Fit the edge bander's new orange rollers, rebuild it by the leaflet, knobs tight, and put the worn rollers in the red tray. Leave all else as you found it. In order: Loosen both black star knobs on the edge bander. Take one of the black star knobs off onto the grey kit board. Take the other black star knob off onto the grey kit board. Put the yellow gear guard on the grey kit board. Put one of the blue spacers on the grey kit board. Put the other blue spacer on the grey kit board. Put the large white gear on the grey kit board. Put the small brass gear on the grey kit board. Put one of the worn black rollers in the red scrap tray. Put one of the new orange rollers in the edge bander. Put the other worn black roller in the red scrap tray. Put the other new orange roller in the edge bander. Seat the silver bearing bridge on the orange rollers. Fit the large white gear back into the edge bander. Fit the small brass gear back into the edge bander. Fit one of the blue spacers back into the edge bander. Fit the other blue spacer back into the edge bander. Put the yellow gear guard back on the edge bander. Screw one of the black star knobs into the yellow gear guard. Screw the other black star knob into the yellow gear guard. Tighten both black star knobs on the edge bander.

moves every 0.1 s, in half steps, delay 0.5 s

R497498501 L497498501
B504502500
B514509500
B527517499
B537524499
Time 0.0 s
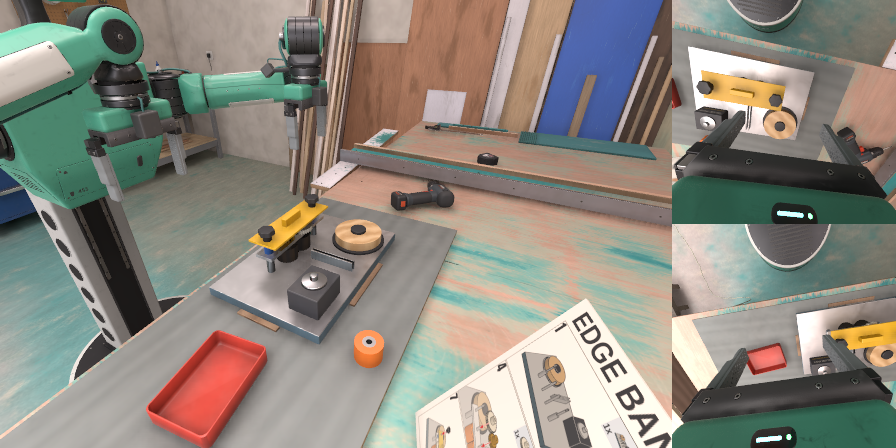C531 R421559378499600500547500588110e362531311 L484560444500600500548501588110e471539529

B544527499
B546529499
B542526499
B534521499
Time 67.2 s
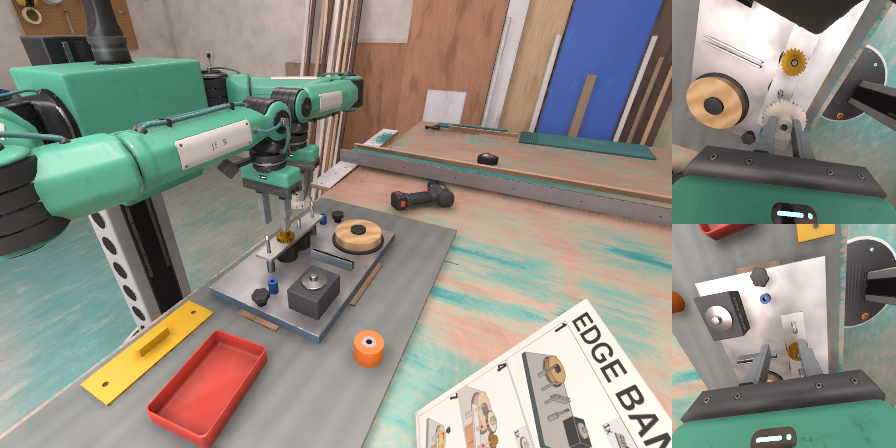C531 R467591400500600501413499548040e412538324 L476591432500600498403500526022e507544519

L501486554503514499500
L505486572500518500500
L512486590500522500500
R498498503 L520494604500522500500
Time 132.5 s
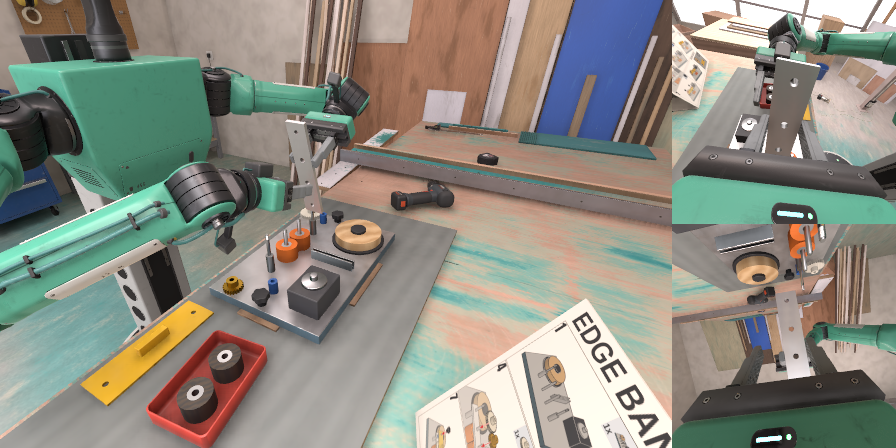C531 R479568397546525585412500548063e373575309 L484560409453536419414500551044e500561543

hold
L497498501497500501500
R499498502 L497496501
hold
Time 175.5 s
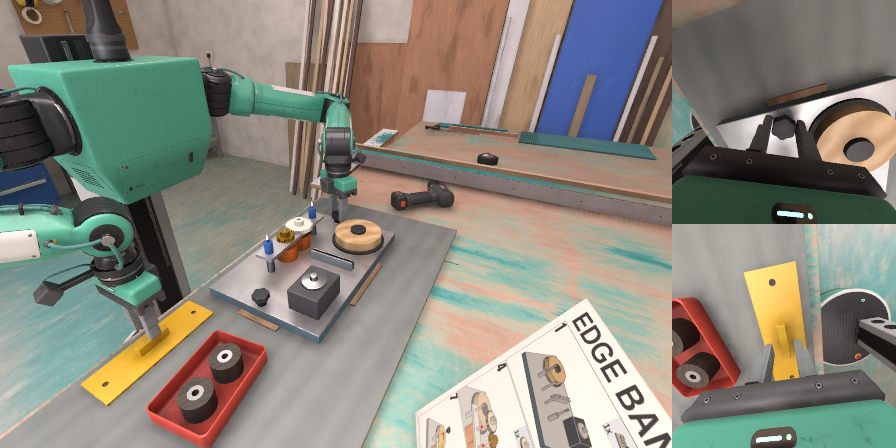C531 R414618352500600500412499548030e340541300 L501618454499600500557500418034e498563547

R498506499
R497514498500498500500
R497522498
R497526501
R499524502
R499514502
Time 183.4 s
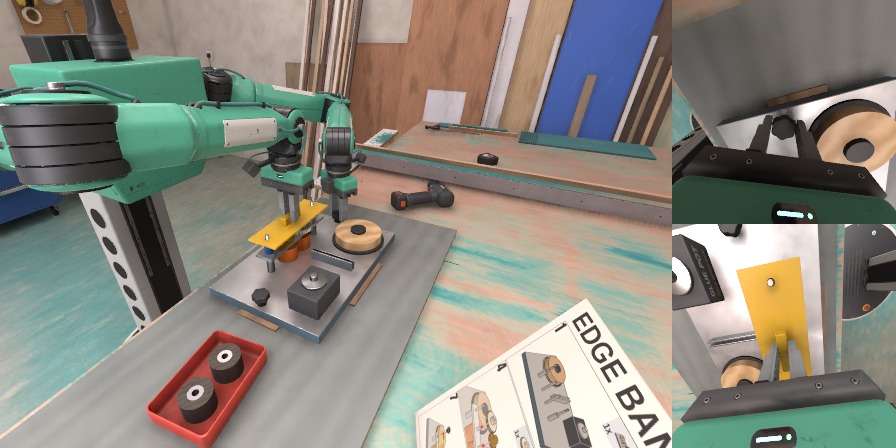C531 R471599418499600500412499548013e425527338 L502618455499600500557500418034e498563547

hold
hold
R498492499 L498488499
R498484499 L498476499
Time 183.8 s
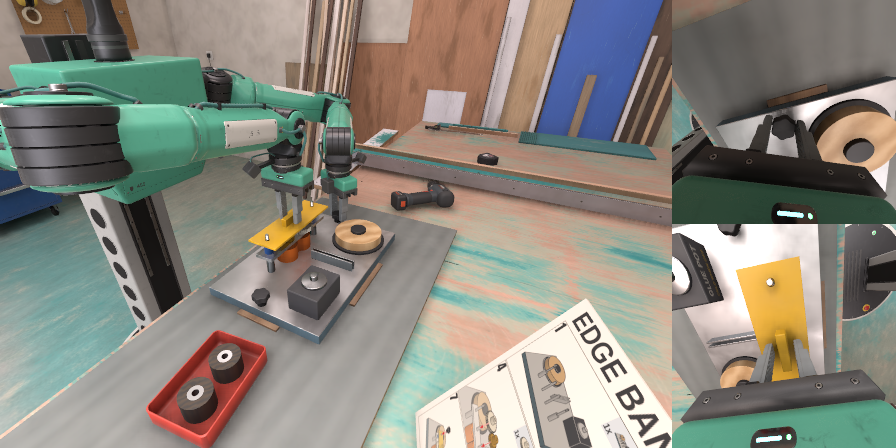C531 R471599418499600500412499548029e425528338 L502618455499600500557500418034e498563547

R497474501 L498462499
R495470497500500500523 L496450500
R490472478500498500500 L494434499
R487476455500494500500e469488466 L492418493
R480482431500492500500e453490450 L486408485
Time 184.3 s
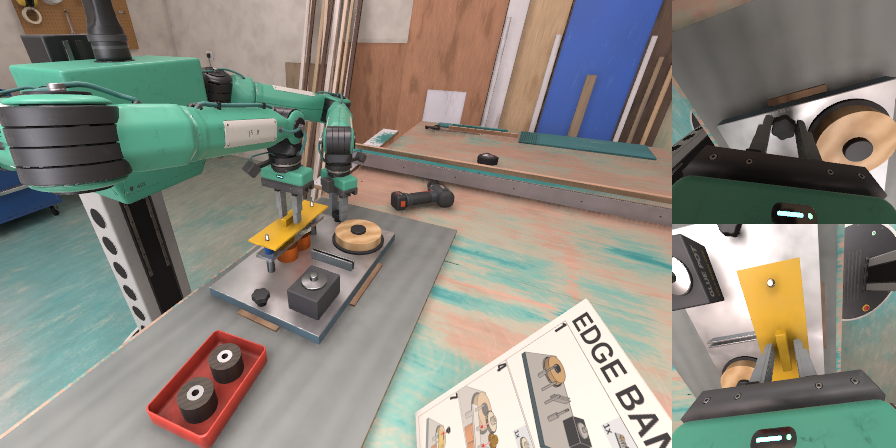C531 R471598418499600500412499548029e425527338 L502616455499600500557500418034e498562547

R476488414500492500500e442496441 L476408474
R473496403500492500500e433506436 L457426459
R473500403500492500500e431510439 L443450446
R475508404500492500500e431512444 L441478443e522486427
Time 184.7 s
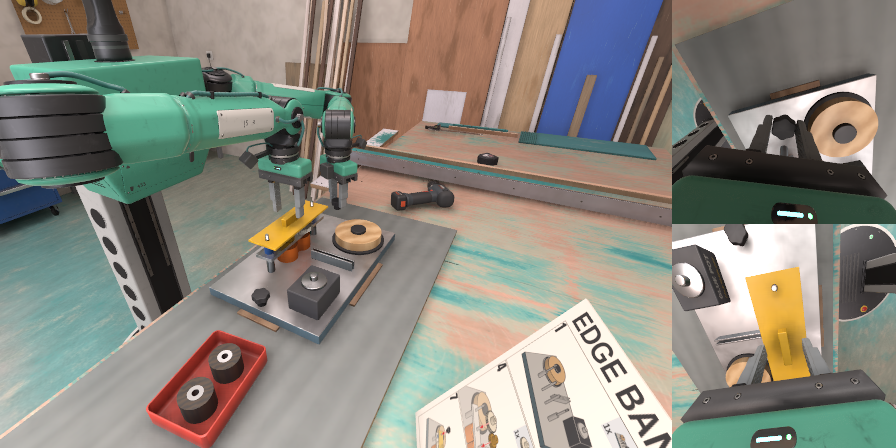C531 R470593413499600500411499546052e421524335 L501603454499600499557500418034e499558546

R474516409500492500500e434516450 L448498449e518476441
R476534414500494500500e439524458 L461510464e511482458
R478550427500494500500 L474516478
R486560448498492499500 L486518492
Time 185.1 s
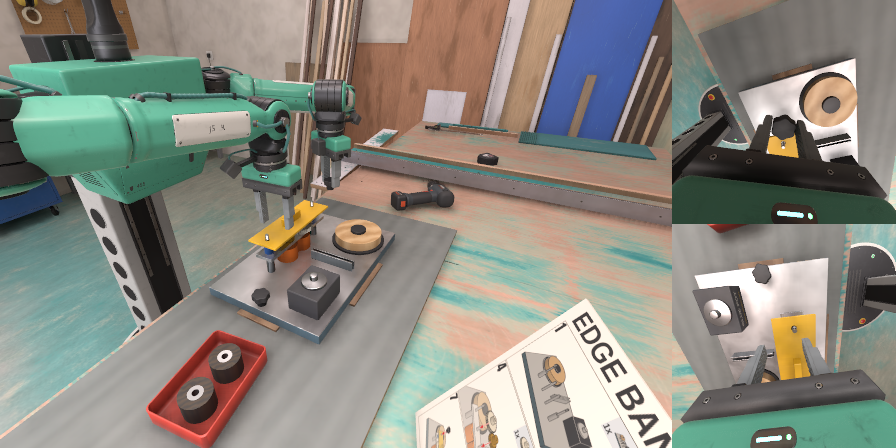C531 R465592394500600501409499541052e408524322 L493588446500600500557500418034e504552536

R492558470497492501500 L496514500
R495548488 L499510502
R498536496500498500500
R498524499
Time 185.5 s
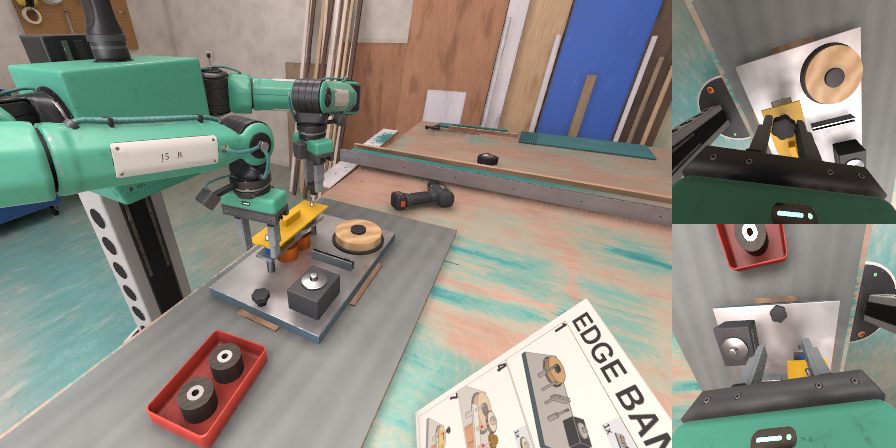C531 R461599377500600501407499536052e394529312 L485589438500600500557500418034e506549527

R498516499 L497498501
R497508501
hold
hold
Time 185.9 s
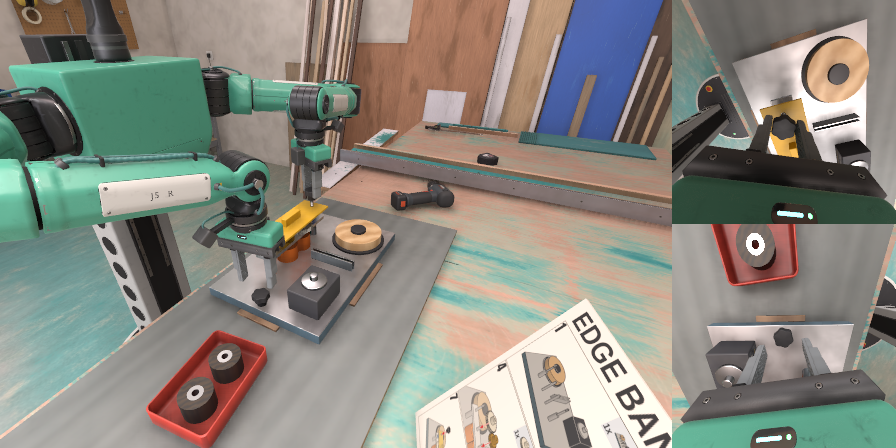C531 R460609372499600500405499533052e393535311 L485592438499600500557500418034e506551527

hold
hold
hold
R499498502
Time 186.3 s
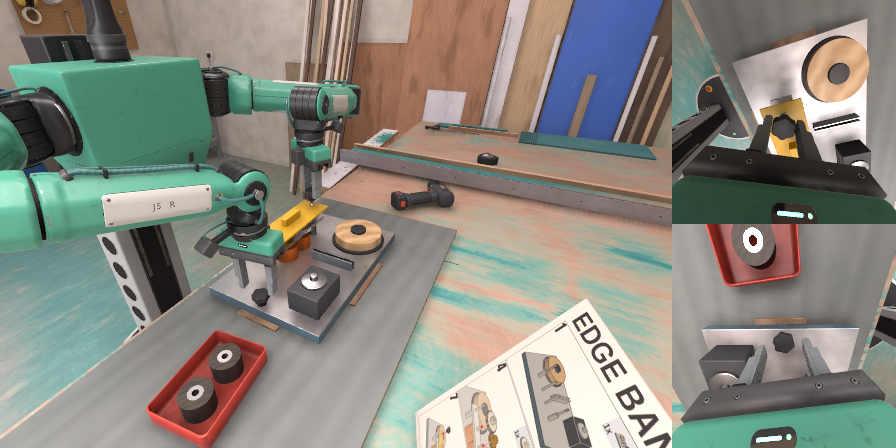C531 R460612372499600501405499533052e393536311 L485592438499600500557500418034e506551527

hold
hold
R499500502
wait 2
R499504502 L499500502
R499512502 L499504502
R500522500e509508505 L499506502
R500528500e508510502 L497508501
R497524501 L497508501
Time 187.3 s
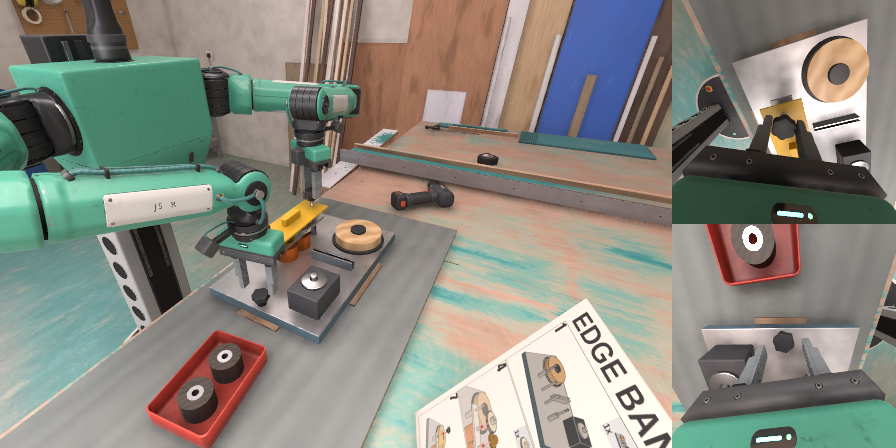C531 R460612372499600501405499533052e393536311 L485592438499600500557500418034e506551527

R497516501 L497508501
hold
R499502502
R499498502500500500460
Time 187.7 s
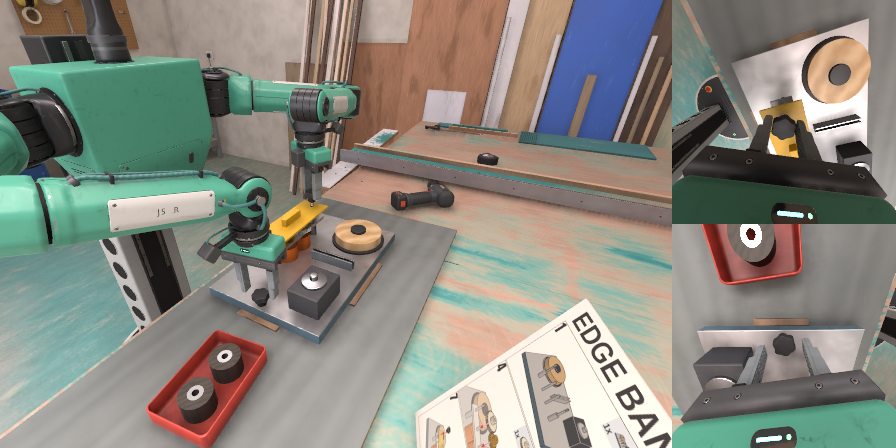C531 R460616372499600501405499532052e394538311 L485593438499600500557500418034e506551527

R497498501500500500460
R497498501500500500460
R499498502500500500490
R499498502500500500490
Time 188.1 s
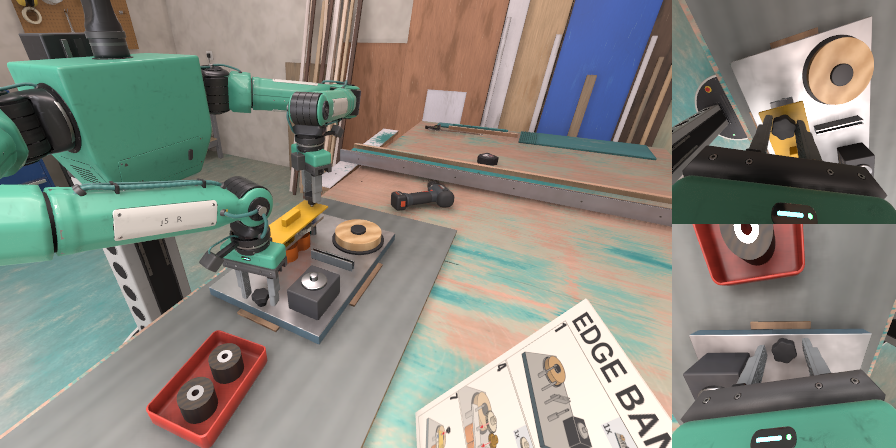C531 R460619372499600501405499533052e394539311 L485595438499600500557500418034e506551527

R499498502500500500490
hold
hold
hold
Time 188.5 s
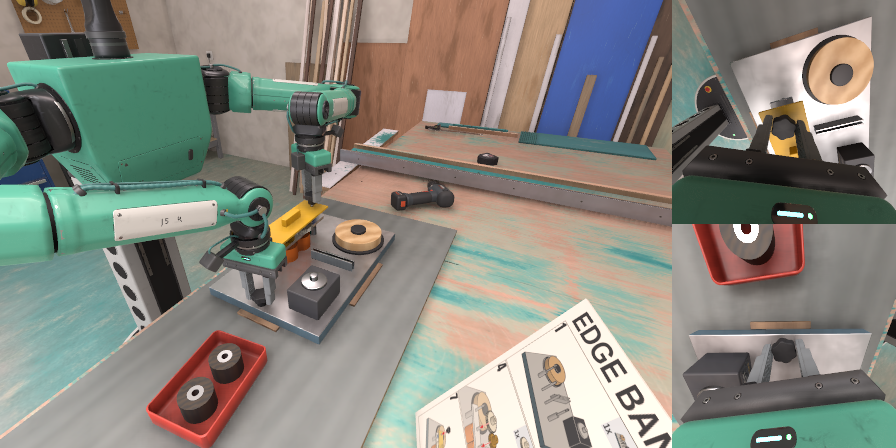C531 R460619373499600501405499533034e394539311 L485594438499600500557500418034e506551527

hold
R498488499
R497478501
R497472501
R497470501500494500500
R499464502500462500500
R499456502500428500500
R500448504500412500500e501470503
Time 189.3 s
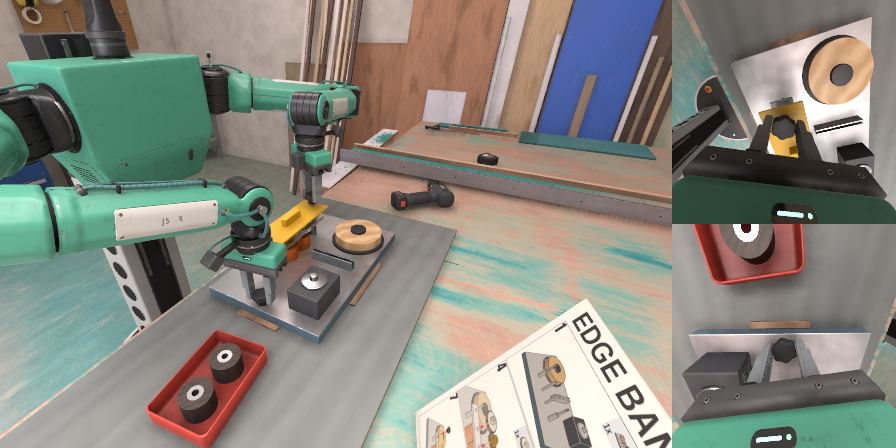C531 R460617372499600501405499533034e394538311 L485594438499600500557500418034e506551527

R498444508500410500500
R497444512500408500500
R498444515501408498500
R499446518501408498500e508478507
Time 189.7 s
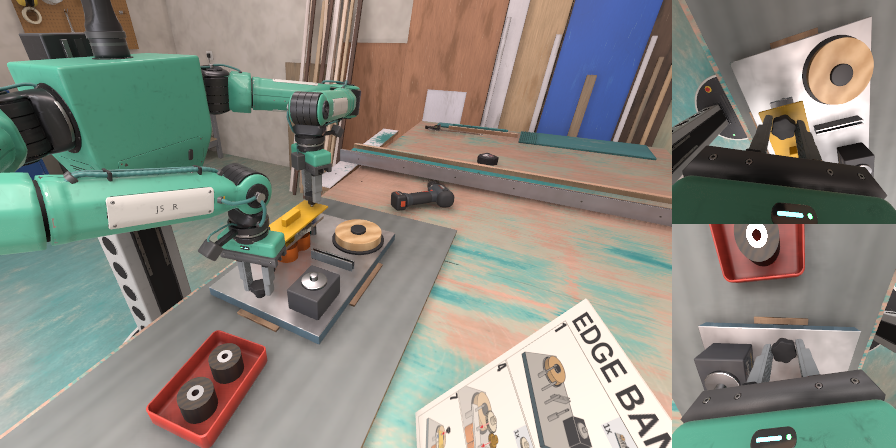C531 R460611373499600501401499515034e393535311 L485594438499600500557500418034e506551527

R498450524500408500500e515474511
R499456534500408500500e523480516
R500466544500408500500e526492515
R500476548500408500500e531498518
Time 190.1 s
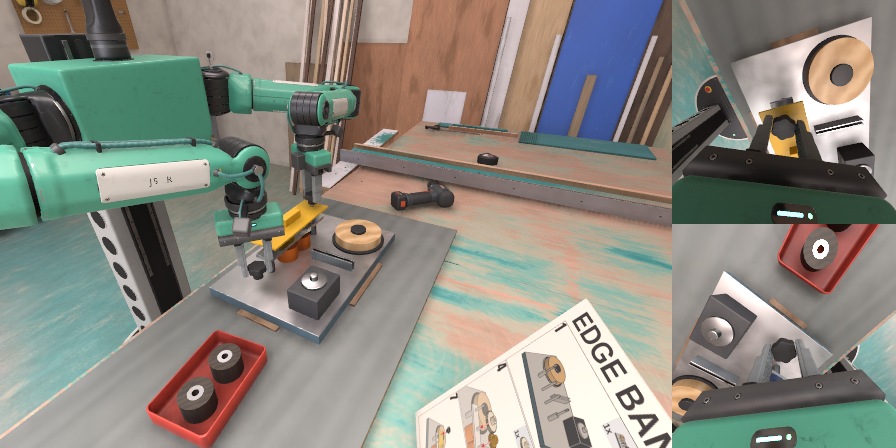C531 R460600374499600500413499451034e393530311 L485594438499600500557500418034e506552527

R499488553500408500500e536504521
R500496556501408498500e539506525
R500502556501412498500e537508524
R500506548502428501500e534508522
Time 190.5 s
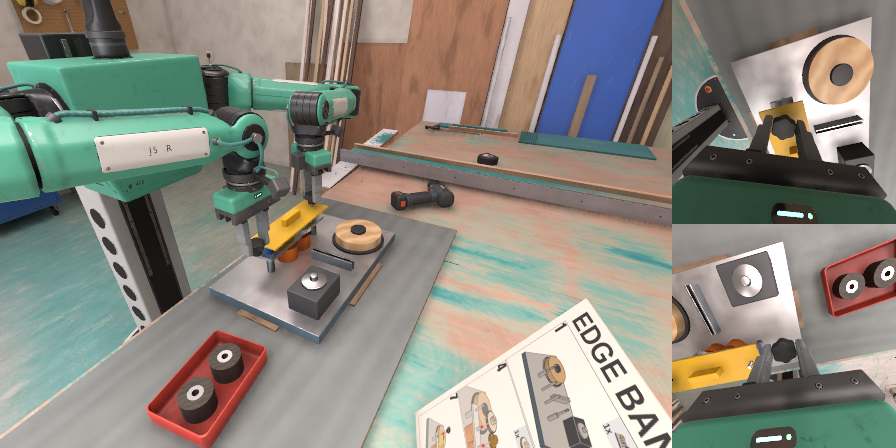C531 R460590380499600500462500408034e397525314 L485594438499600500557500418034e506551527

R499508538502446501500
R498510527500470500500
R498512515
R499512506
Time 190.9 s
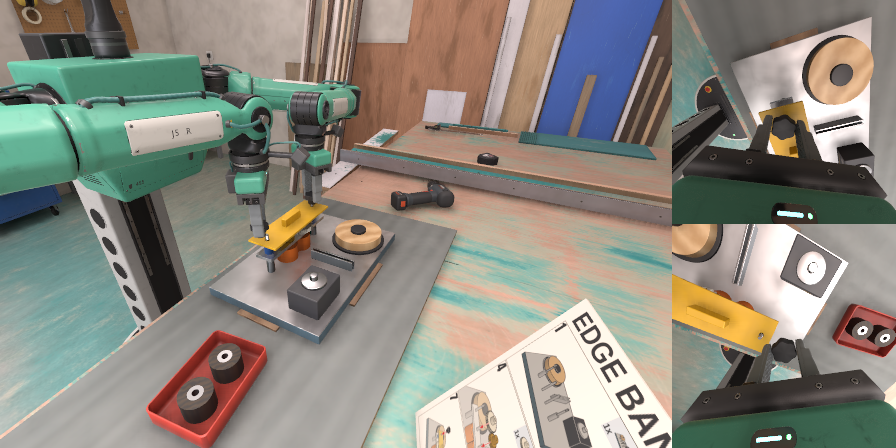C531 R461588391500600500528500404034e404526319 L485594438499600500557500418034e506551527

R497512501
R497510501
hold
hold
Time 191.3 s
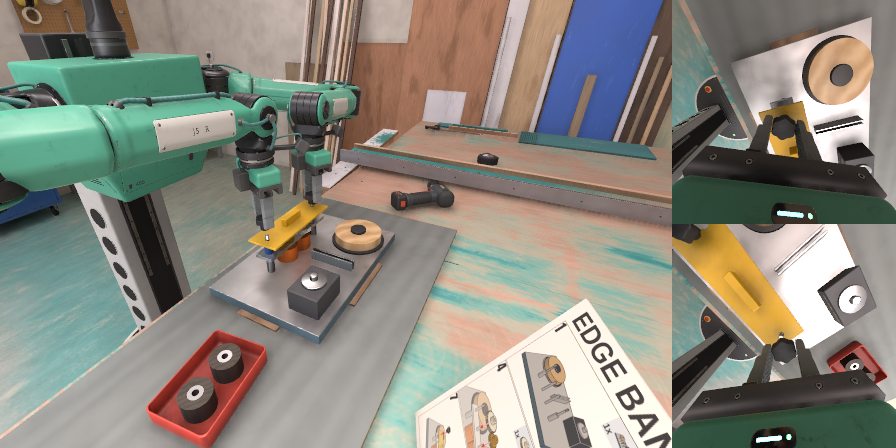C531 R461590398499600500557501418034e409527322 L485594438499600500557500418034e506551527

hold
hold
hold
hold
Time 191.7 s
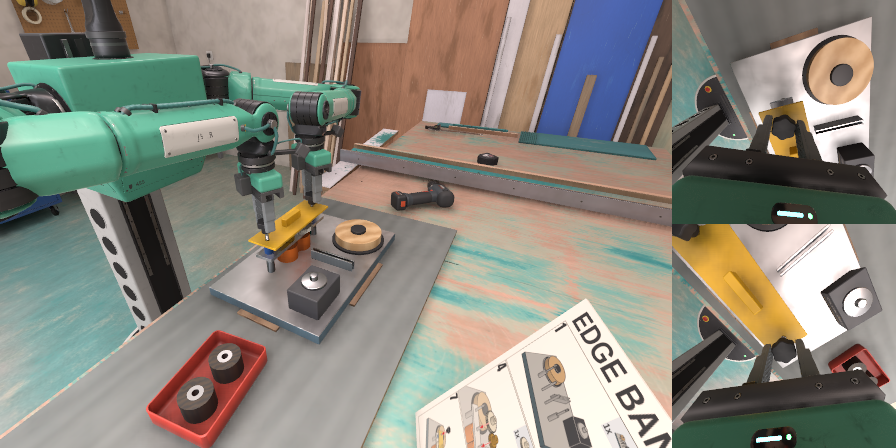C531 R461593399499600500557501418034e409529322 L485594438499600500557500418034e506551527

R497500501
R497502501
R497506501
R499508502
R499510502
R498508499501500498500
R498504499
hold
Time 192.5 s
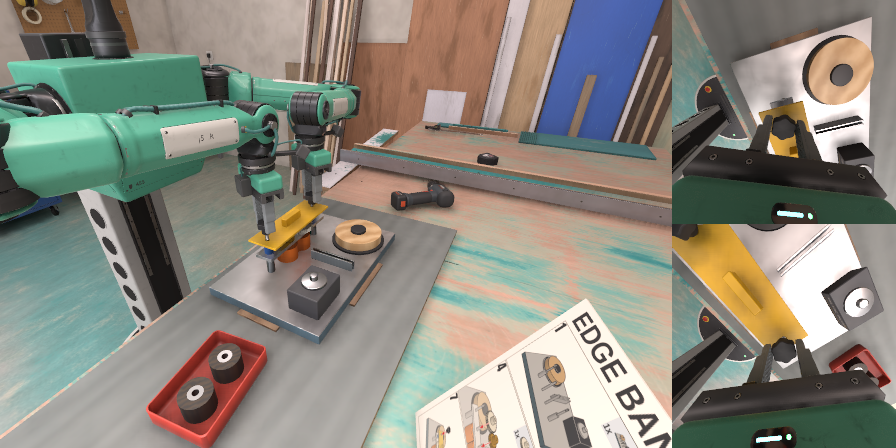C531 R461593399499600500557501418034e409529322 L485594438499600500557500418034e506551527

R497498501
hold
R497500501
R497504501 L498504499
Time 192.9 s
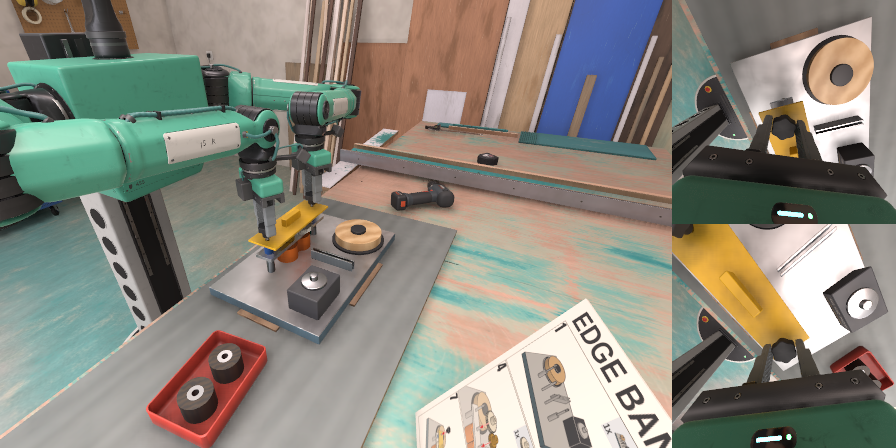C531 R461595399500600501557501418034e409530322 L485594438499600500557500418034e506551527

R497508501500508500500 L498508499500508500500
R498506499500548500500 L498506499500548500500
R498502499500592500500e500498500 L498502496500594500500
R497502498500616500500 L496502495500618500500
R497502498502622501500e497492498 L495502497500622500500
R494502499502624501500 L493502496498622499500
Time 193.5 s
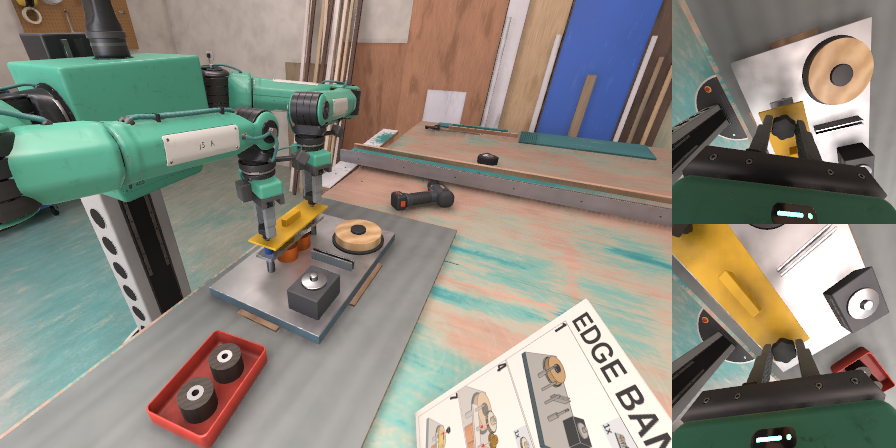C531 R461596399500600501557501418034e409531322 L485595438499600500557500418034e506552527

R494502499502624501500 L492502498498622499500
R494502499502622501500e500498500 L489502498500624500500e502492497
R493502500502622501500 L488502500500624500500
R493502500500622500500 L487502502499624502500
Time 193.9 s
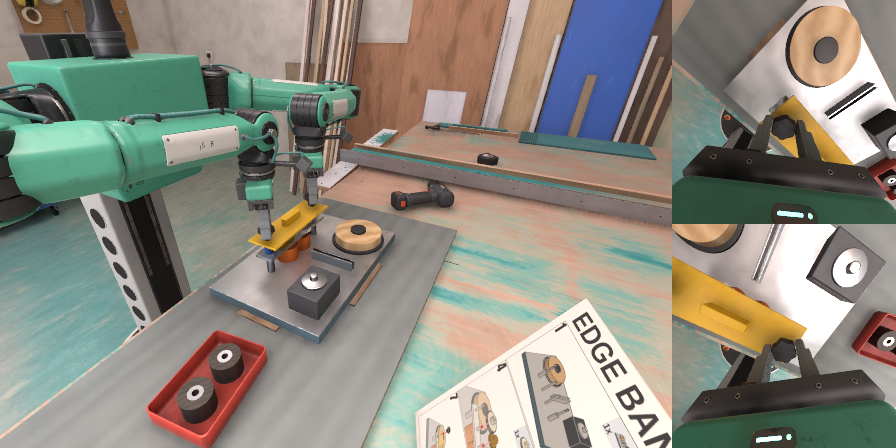C531 R461596399500600501496501400034e409530322 L485595438499600500495500400034e506551526

R492502502502622501500e502496504 L487502502502624501500
R492502502502624501500 L488502505502624501500
R492502502500622500500 L487502506502622501500
R493502505502622501500e502496504 L489502507502622501500
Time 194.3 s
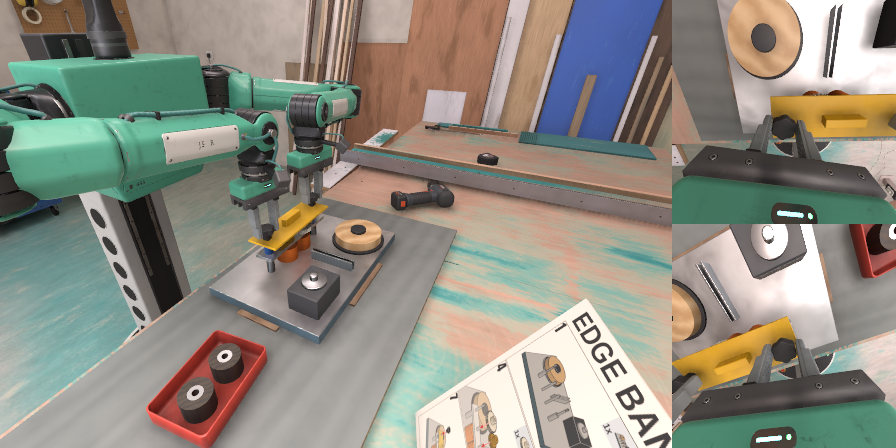C531 R461596399500600501420500440034e409528322 L485595437500600500420500440034e506550526

R493502505502622501500e502492504 L491502508502622501500
R493502505501624503500e504494505 L490502510502624501500
R494502506501622503500e506498506 L492502509502624501500
R494502506502622501500e504498505 L494502510502624501500
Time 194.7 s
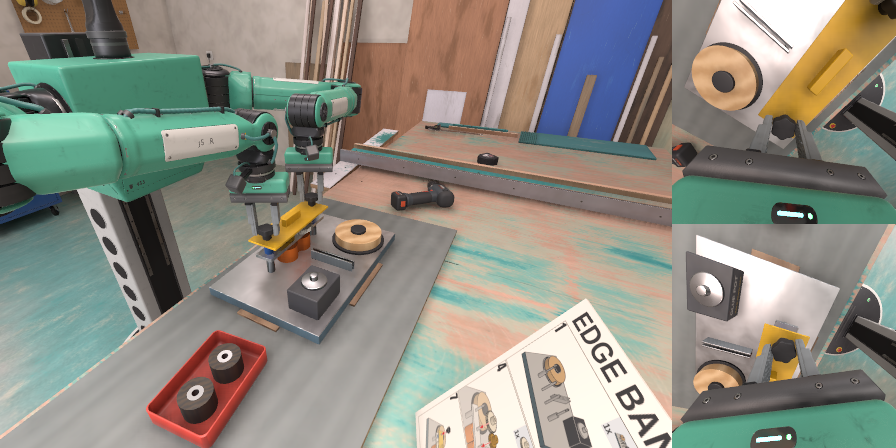C531 R461596399500600501403500524034e409527322 L484595437500600500403500523034e506549527

R496502507502622501500e504496505 L496502511502622501500
R496502507502622501500e504496505 L497502510502622501500
R497502505502622501500e502496504 L498502511502622501500
R499502506502624501500 L499502509500624500500
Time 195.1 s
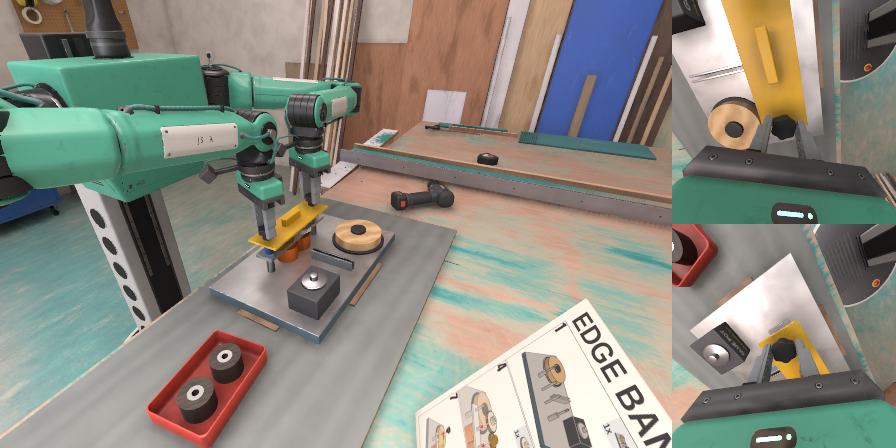C531 R461596399500600500456500590034e409524323 L484595437500600500456500590034e506549527

R500502504502624501500 L502502508500622500500
R500500504503622499500e501492503 L502500508502622501500
R500498504503616499500 L501498505502616501500
R500498504503586499500 L501498505503586499500
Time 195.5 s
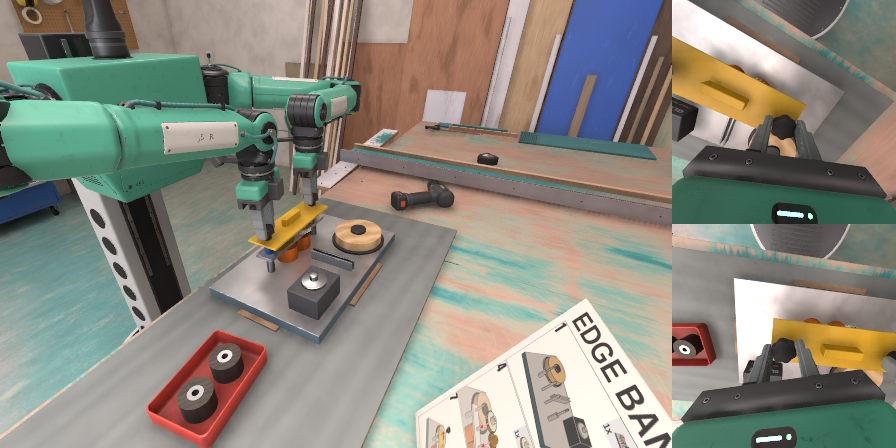C531 R461596399500600500540500591034e410522324 L484595438500600500541500591034e506548528

R500498504503550499514 L501498505501550498514
R500498504501522498511 L501498505500522500511
R499498502500506500500
L501498505503502499500
